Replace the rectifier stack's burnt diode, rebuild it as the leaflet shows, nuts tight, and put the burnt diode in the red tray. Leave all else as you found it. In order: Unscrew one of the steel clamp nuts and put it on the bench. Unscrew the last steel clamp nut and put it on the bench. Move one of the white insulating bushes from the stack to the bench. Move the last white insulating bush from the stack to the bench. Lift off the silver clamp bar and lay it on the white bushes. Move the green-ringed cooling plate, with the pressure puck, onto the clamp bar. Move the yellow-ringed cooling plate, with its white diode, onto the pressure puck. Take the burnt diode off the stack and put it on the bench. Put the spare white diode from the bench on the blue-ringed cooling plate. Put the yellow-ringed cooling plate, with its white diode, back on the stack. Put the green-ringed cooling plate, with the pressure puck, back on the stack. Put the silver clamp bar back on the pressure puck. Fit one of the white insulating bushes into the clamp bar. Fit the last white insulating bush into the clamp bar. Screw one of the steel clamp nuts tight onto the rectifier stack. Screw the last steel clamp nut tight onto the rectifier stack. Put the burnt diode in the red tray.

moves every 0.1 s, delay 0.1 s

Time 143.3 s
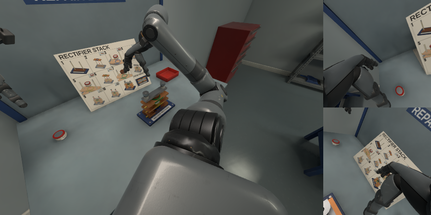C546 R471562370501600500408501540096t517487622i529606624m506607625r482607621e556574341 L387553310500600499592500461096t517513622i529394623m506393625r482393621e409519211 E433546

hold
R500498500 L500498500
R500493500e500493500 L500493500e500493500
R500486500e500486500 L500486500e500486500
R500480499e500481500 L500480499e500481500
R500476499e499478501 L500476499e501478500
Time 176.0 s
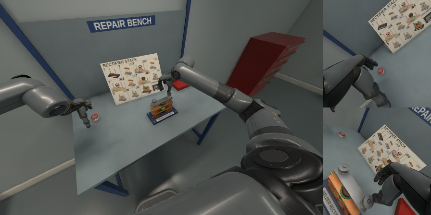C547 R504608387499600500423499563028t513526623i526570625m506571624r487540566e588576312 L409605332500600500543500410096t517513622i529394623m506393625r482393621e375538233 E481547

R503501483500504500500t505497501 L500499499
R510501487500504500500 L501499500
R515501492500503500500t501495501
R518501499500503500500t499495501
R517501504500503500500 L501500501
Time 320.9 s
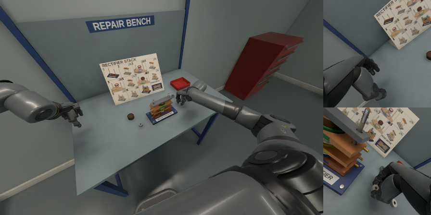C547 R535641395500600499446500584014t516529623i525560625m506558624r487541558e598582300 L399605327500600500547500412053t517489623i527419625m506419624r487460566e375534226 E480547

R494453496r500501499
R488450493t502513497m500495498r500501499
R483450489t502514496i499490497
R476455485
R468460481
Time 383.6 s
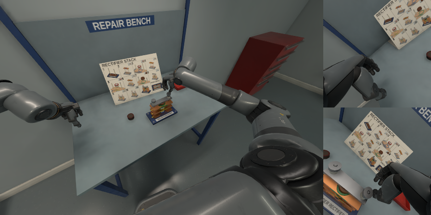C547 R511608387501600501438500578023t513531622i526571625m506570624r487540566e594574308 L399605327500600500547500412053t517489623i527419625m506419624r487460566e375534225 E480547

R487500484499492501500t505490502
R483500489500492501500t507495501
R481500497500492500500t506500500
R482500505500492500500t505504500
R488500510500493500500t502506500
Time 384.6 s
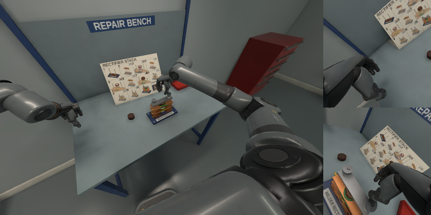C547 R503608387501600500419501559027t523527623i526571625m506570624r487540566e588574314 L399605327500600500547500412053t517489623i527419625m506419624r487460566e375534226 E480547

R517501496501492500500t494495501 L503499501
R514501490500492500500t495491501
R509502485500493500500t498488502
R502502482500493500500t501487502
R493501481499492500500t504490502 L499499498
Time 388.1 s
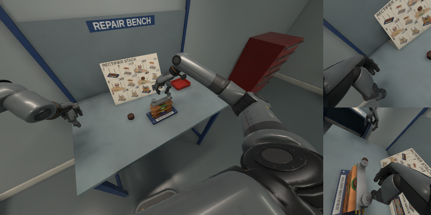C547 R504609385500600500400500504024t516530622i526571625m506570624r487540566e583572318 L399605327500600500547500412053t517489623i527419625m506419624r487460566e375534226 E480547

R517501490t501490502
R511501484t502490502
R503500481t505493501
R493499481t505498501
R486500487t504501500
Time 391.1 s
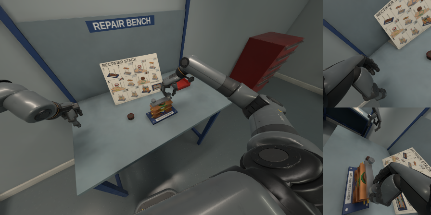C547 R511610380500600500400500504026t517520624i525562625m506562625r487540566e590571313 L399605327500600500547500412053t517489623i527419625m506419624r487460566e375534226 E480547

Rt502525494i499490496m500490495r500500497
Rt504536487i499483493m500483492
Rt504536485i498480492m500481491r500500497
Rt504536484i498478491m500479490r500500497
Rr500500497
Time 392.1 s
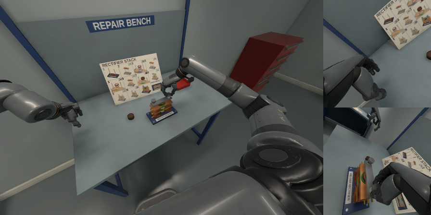C547 R511610380500600500400500507017t517527623i525560625m506561624r487540559e591571313 L399605327500600500547500412053t517489623i527419625m506419624r487460566e375534226 E480547

R501500501500530500500
R501500501500531500500i498480491r500501499
R501500502500531500500
R502500502500528500500
R502500502500523500500t510537484i499483492m500477488r500501499
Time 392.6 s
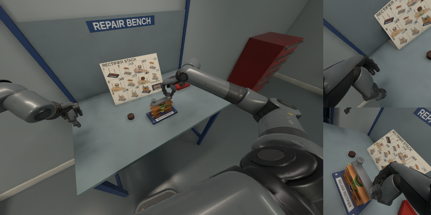C547 R511610380500600500417500555017t512527623i524557624m506562625r487542557e597571308 L399605327500600500547500412053t517489623i527419625m506419624r487460566e375534226 E480547

R502500502501517500500
R503500501501512500500t513537484i499484493
R503500501500508500500
R503500501499507500500
R503500501500507500500
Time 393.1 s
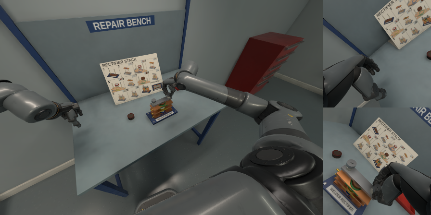C547 R511610380500600500435500576017t512527623i524557624m506563625r486543556e598572307 L399605327500600500547500412053t517489623i527419625m506419624r487460566e375534226 E480547

R503500501500507499500t513538484
R503500501500507499500
R503500501500507500500
R501500500500499500500t514538483m500476487
hold
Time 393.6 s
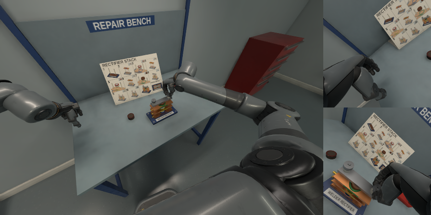C547 R510610380500600501442499582017t512527623i524556624m506563625r486543556e597573307 L399605327500600500547500412053t517489623i527419625m506419624r487460566e375534226 E480547

hold
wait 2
Rt510526492i499490496m500483493
R502501500t502506499i500498499m500496499
Rt500499500i500501500m500501500
R502500500t500499500i500501500
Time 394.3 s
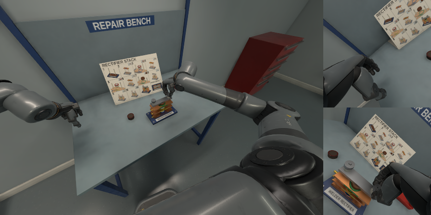C547 R510610380500600501439499579018t513526623i524557624m506563625r486543556e597573307 L399605327500600500547500412053t517489623i527419625m506419624r487460566e375534226 E480547

Rt501499500i500502500m500501500
R501499500t501498500i500502500m500501500
R501498500t501495500i501509500m500506499r500499502
R501496500500500500500t502491500i502517500m500512499r500499505
R500488500t502488500i502523499m500515499r500500506
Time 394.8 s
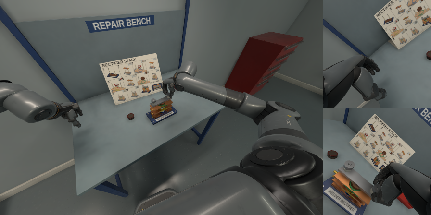C547 R510609380500600501440500580026t514522623i525563624m506567625r486543557e597573307 L399605327500600500547500412053t517489623i527419625m506419624r487460566e375534226 E480547

R499481499t502490500i501516500m500512500r500499505
R494482498t501495500i501507500m500506500r500499505
R486488496i500500501r500498504
R474495493500501500500r500499503
R463498490500502500500t501500500
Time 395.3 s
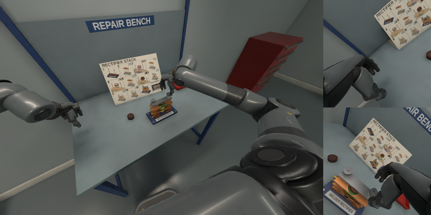C547 R506602379500600501440500580056t516510623i527583625m506583625r487540566e593572310 L399605327500600500547500412053t517489623i527419625m506419624r487460566e375534226 E480547

R454500488 L499500500
R449500486500502500500
R448500485500503500500 L500500500
R448500486
R447500486500502501500
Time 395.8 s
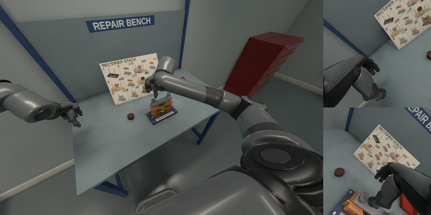C547 R481602372500600500444500583056t517510623i527583625m506583625r487540567e574577320 L399605327500600500547500412053t517489623i527419625m506419624r487460566e375534226 E480547

R447500485500502501500e456501513
R449501485500502500500
R453503487500502500500
R463510490
R473518493500501501500
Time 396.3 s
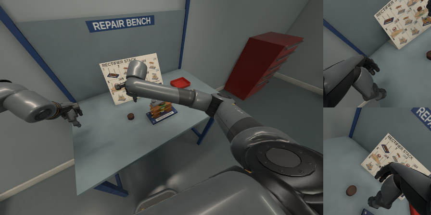C547 R456602366501600500446501584056t517510623i527583625m506583625r487540567e555577324 L399605327500600500547500412053t517489623i527419625m506419624r487460566e375534226 E480547

R484530495
R492540498
R497548499e501516492
R500549500
R500541500
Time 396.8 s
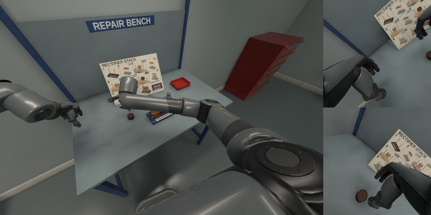C547 R448622363500600500447500585056t517510623i527583625m506583625r487540567e549585320 L399605327500600500547500412053t517489623i527419625m506419624r487460566e375534226 E480547

R500531499500500500500
R501516499
R501505500
hold
hold
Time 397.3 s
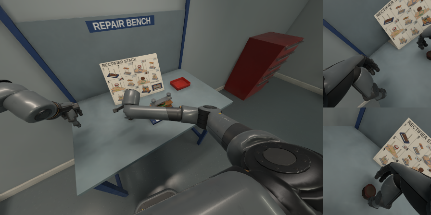C547 R448633363500600500447500585056t517510623i527583625m506583625r487540567e549589318 L399605327500600500547500412053t517489623i527419625m506419624r487460566e375534226 E480547

hold
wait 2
R500509499t500506501i500496500m500495500
R499519498
R499523499t500505500i500495500m500495500
R500520500t500504500i500495500m500495500
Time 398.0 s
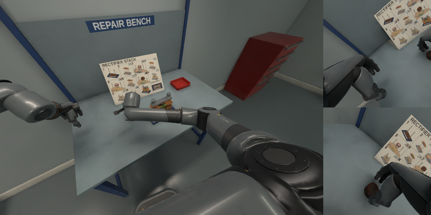C547 R447638363500600500447500585047t517515624i526579625m506579625r487540567e549590318 L399605327500600500547500412053t517489623i527419625m506419624r487460566e375534226 E480547

R500512500t500503500i499495500m500495500
Rt500499500i499494500m500495500
Ri499494500m500495500
Rt500501500i500499500m500499500
Rt501515498i500496499m500496499r500500499
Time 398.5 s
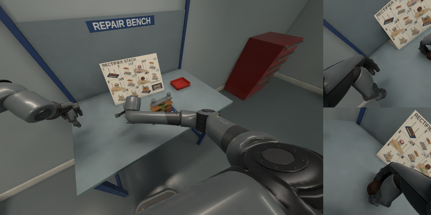C547 R447643363500600500447500585040t517515624i526572625m506572625r487540567e548592316 L399605327500600500547500412053t517489623i527419625m506419624r487460566e375534226 E480547

Rt502527494i499491497m500491496r500500497
Rt503533491i499485496m500486495
Rt503530491r500500497
R500498500t503531491i499483496m500484495r500500497
R500489499r500500497
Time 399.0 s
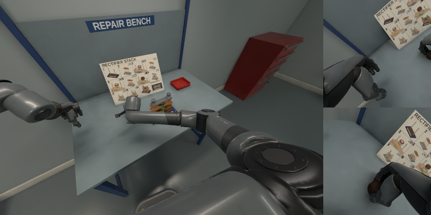C547 R447643363500600500447500585036t516520623i526572625m506572624r487540563e548592316 L399605327500600500547500412053t517489623i527419625m506419624r487460566e375534226 E480547

R500477499r500500497e503491506
R501465500e503486509
R501457500r500501497e502484510
R500453499e500484510
R500452500e499482510
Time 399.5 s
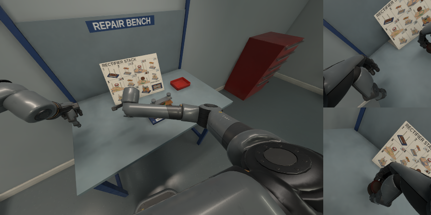C547 R448627363500600500447500585036t516520623i526571625m506572625r487541558e549587319 L399605327500600500547500412053t517489623i527419625m506419624r487460566e375534226 E480547

R500453500t505531491r500501499
R500452500
R500454499
R500456499
R500466499
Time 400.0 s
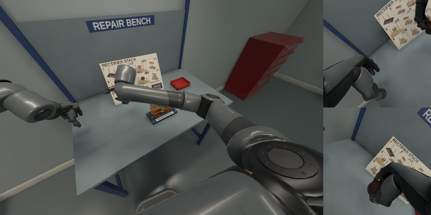C547 R448602363500600500447500585036t517520624i526571625m506572625r487542557e548578324 L399605327500600500547500412053t517489623i527419625m506419624r487460566e375534226 E480547

R500475500
R500487500
R500495500
hold
hold
B501500500
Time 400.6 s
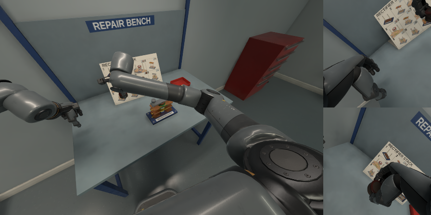C547 R448593363500600500447500585036t517520624i526571625m506572625r487542557e546574326 L399605327500600500547500412053t517489623i527419625m506419624r487460566e375534226 E480547

B507500497
B519500492
B533500487
B545499484
B553499480
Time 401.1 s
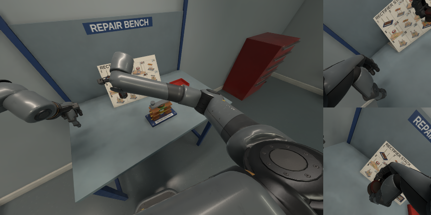C547 R447593363500600500447500585036t517520624i526571625m506572625r487542557e545574328 L399604328500600501547501412053t517489623i527419625m506419624r487460566e374534228 E480547

B557499478
R501499500 B557499479
B553499480
B546499482
B535500486
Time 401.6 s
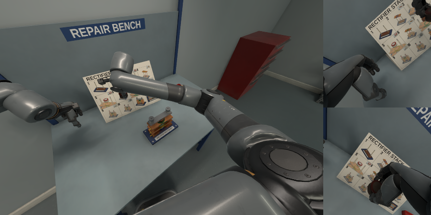C547 R448593363500600499447501585036t517520624i526571625m506572625r487542557e546574325 L399605327500600500547500412053t517489623i527419625m506419624r487460566e375534225 E480547

B523500492
hold
hold
hold
R501498498501500500500
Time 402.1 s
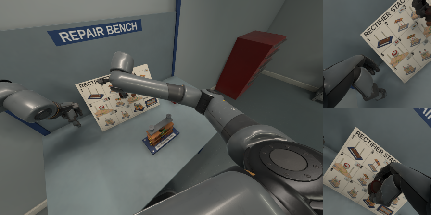C547 R448594362500600499447501585036t517520624i526571625m506572625r487542557e546574325 L399605327500600500547500412053t517489623i527419625m506419624r487460566e375534225 E480547

hold
hold
hold
R500498498
hold
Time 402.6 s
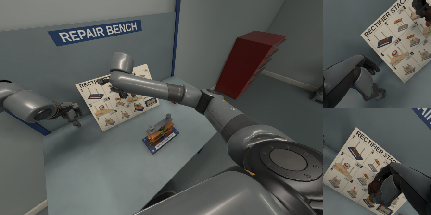C547 R448594363500600500447500585036t517520624i526571625m506572625r487542557e546574325 L399605327500600500547500412053t517489623i527419625m506419624r487460566e375534225 E480547

hold
R511500508500502500500
R524500516500503500500
R536499522500505500500
R543499526500506500500
